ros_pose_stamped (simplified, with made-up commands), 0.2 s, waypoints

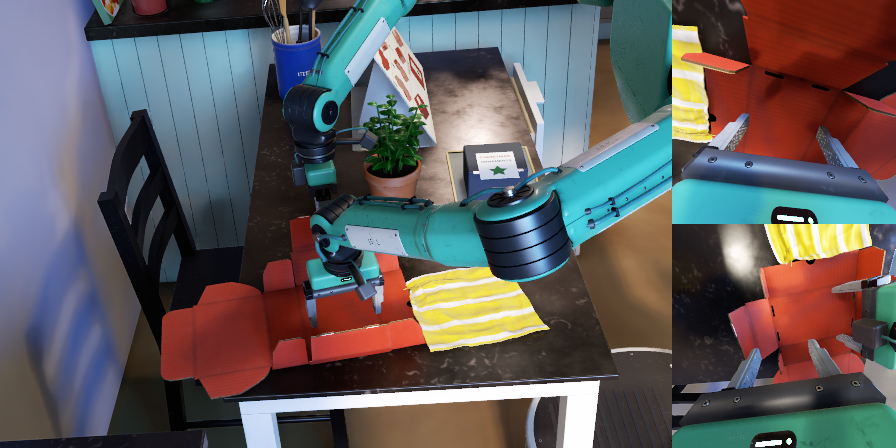R 674 64 155, -2 7 -100, -16 98 7, 70. L 645 198 51, 4 -17 -98, 97 24 0, 100. Base. Camera 559 1400 1043, 6 -83 -56, -100 -2 -8
right_pose: {position: {x: 0.6745, y: 0.0641, z: 0.1555}, orientation: {x: 0.083, y: -0.996, z: -0.034, w: 0.009}}
right_gripper: {position: 0.0698}
left_pose: {position: {x: 0.6449, y: 0.1979, z: 0.0514}, orientation: {x: 0.613, y: 0.786, z: -0.055, w: 0.067}}
left_gripper: {position: 0.1000}
base: {forward: 0.0000, left: 0.0000, turn_left: 0.000}

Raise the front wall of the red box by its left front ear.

right_pose: {position: {x: 0.6730, y: 0.0684, z: 0.1552}, orientation: {x: 0.118, y: -0.992, z: -0.040, w: 0.001}}
right_gripper: {position: 0.0728}
left_pose: {position: {x: 0.6418, y: 0.1971, z: 0.0680}, orientation: {x: 0.592, y: 0.802, z: -0.050, w: 0.066}}
base: {forward: 0.0001, left: -0.0001, turn_left: 0.000}
